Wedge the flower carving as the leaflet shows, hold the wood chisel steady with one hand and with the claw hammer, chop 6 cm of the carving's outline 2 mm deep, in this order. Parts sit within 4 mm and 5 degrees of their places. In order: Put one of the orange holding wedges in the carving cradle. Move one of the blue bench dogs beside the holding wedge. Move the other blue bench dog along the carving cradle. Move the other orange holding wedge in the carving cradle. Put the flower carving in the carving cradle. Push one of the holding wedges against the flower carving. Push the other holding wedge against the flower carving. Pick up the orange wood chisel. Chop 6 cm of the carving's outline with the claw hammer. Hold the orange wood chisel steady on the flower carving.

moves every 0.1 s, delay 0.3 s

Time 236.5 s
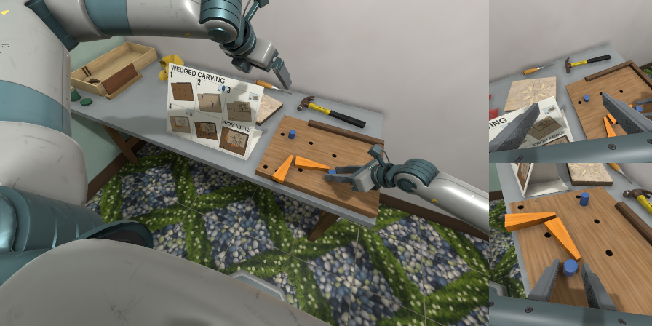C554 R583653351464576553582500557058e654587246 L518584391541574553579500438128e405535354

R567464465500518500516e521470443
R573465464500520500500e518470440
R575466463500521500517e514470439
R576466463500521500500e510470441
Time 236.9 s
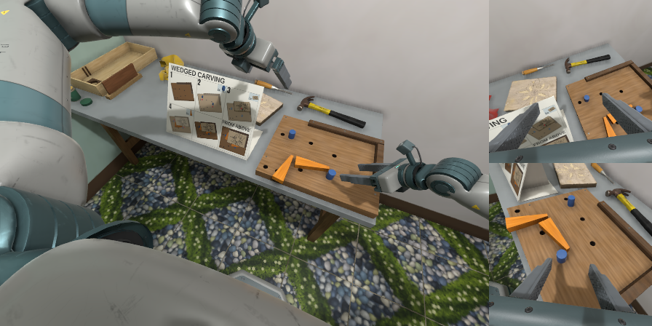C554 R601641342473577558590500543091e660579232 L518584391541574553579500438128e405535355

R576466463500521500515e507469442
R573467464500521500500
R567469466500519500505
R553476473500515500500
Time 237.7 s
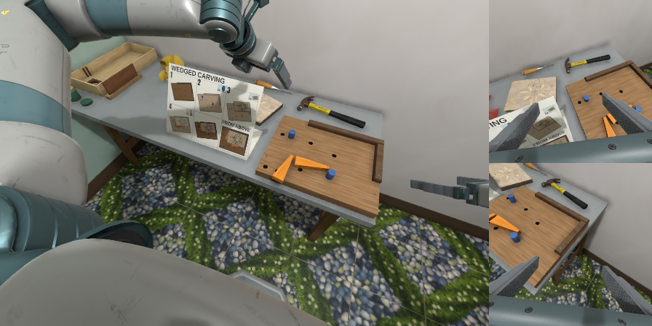C554 R642623324497576564600500505128e665562199 L518584391541574553579500438128e405535355

hold
hold
hold
B503505499
B508512497
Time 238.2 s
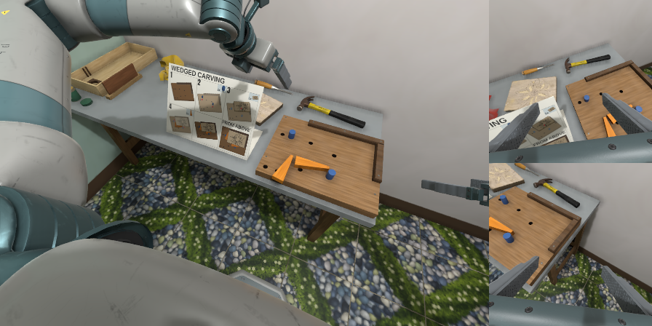C554 R644623323498576564600500503128e665561197 L518584391541574553579500438128e405535355

B514521495
B520529493
B525537491
B529544490
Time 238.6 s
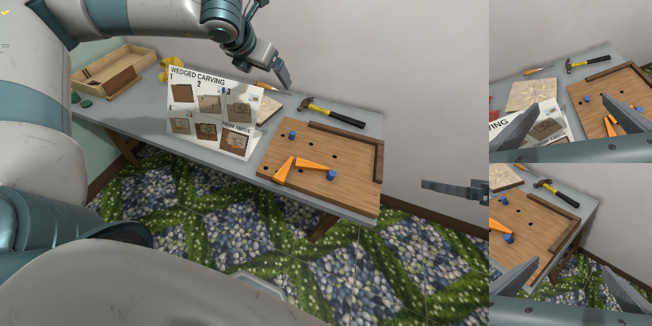C554 R643623324498576565600500503128e665562197 L518583392541574553579500438128e405535354

B533549489
B536553487
B538556486
B540559486
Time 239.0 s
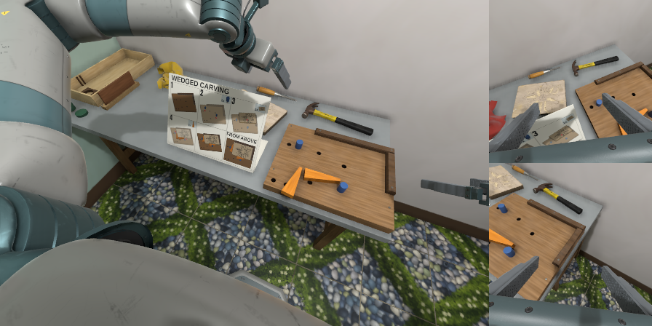C554 R643622323498576564600500503128e667562196 L518584391541574553579500439128e406535352

B541560486
B540559485
B539557486
B537554487
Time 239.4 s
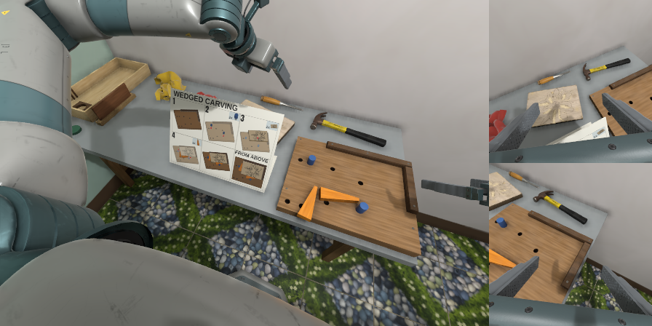C554 R644623323498577564600500503128e667561195 L518584391541574553579500438128e407535351

B534550488
B530545489
B526539491
B521532492
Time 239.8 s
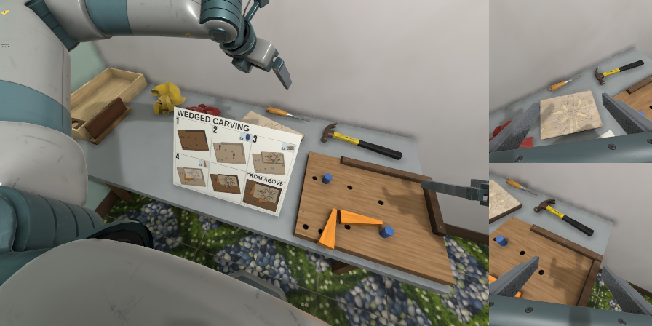C554 R644623323498577564600500503128e665561196 L518584391541574553579500438128e405535354

B516524494
R501499498500500500500 B510515496
B505507499
hold
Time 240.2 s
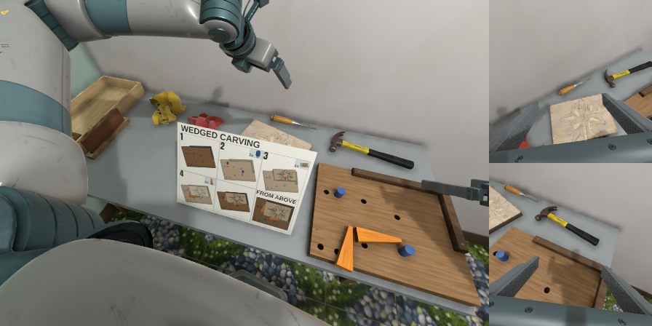C554 R644622322498577564600500503128e666561195 L518584390542574553579499438128e406535353

hold
hold
hold
hold
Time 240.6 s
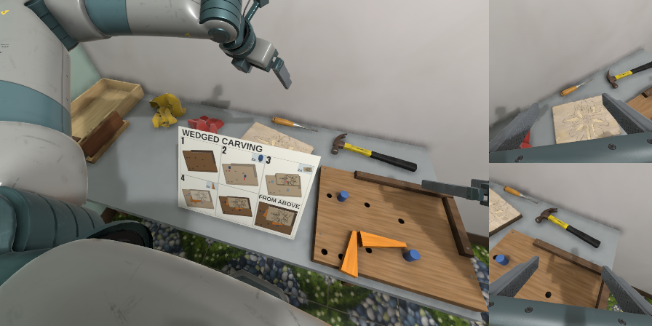C554 R644622323498577564600500503128e665561197 L518583391541574553579500438128e405535355

hold
hold
hold
R494500504499501501500 L497501498498500500500
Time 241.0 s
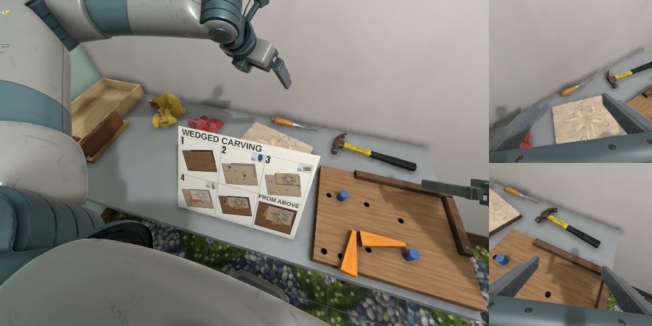C554 R644623323498577564600500503128e665561197 L518584391541574553579500438128e405535355

R486501512498503503500 L495503498496501500500
R473502525495506506500 L491508497491501500500
R461503537493509509500 L487512496486502500500
R451504547491511511500 L483516494482503500500
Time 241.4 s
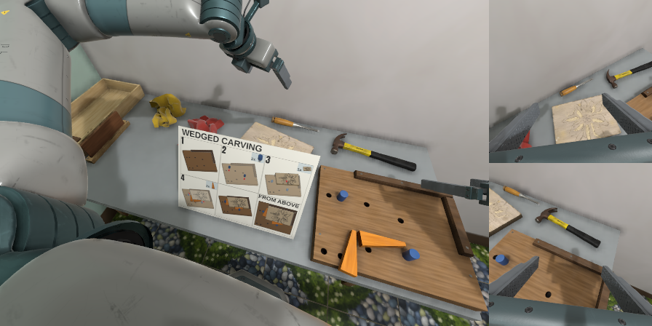C554 R642623324498577564600501502128e665562199 L518584391541575552579499438128e405535355

R445505552490512512500e493518587 L482517493479503499500
R441506554489512512500 L482519492479503499500
R440505555489513513500 L482521493480503499500
R440505555489513513500 L484525495482503500500
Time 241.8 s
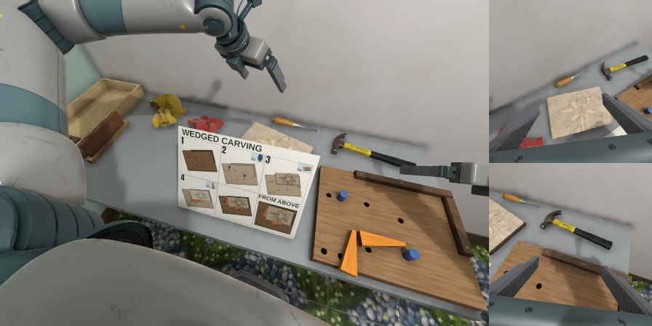C554 R627625339495583556598513489128e665568220 L513590389543584534577486438128e400537353

R441505555489513513500 L485529498484503500500
R440506553490512512500 L488534501487502500500
R440508550491511511500e462509576 L490539503489502500500e499518502
R440511545492510510500 L492545506492501500500e501520502
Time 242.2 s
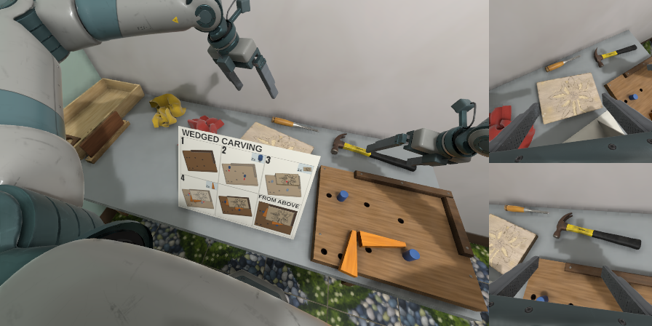C554 R608627356490588546593525473128e657573248 L508598388544588516575473439128e397541351

R441513540493509508500 L494549509495501500500e504521503
R441516535495507506500 L495553511e506522504
R441519530497505505500 L497556513499500500500
R441522524 L498558514
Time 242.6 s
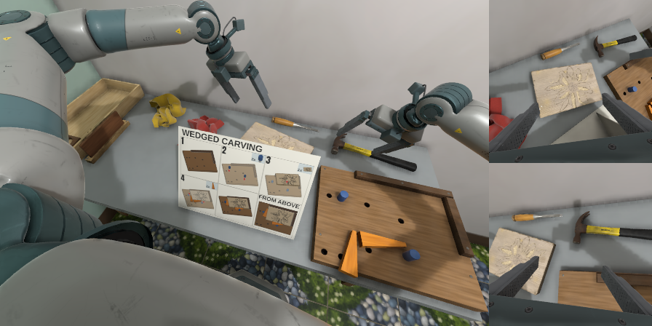C554 R591630369485591539587531462128e645576270 L506610389545589507574468441128e397548351

R442524520 L498558514
R443525517 L498556513
R448524515 L498551512
R458518511 L499540510
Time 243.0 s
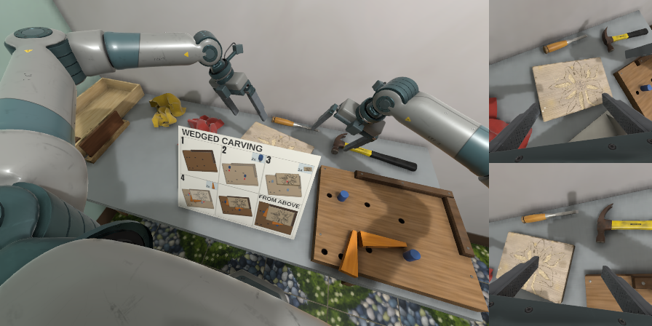C554 R573637378483592537584533457128e633580283 L505628394545589506574467441128e399555352

R470513507500500500500 L500528506
R484507503 L500515503
hold
hold
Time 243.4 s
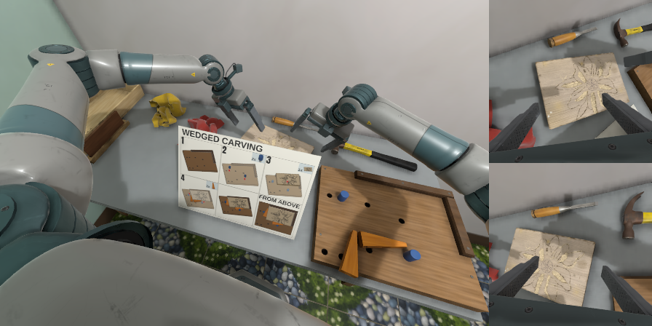C554 R557644382483592537584533457128e623585290 L505643397545589506574467441128e402562353

hold
hold
hold
hold
hold
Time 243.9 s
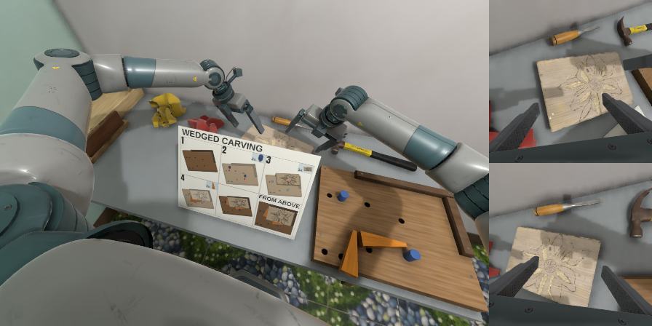C554 R556644382483591537584533457128e621585291 L504644398545589506574467441128e402563353

R501498498
hold
hold
R501499499
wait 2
R500504499 L501504498
R500509499 L501510498
R500520499 L501521498
R500529499 L501529498e509513502
R499537500 L502536498e511517502
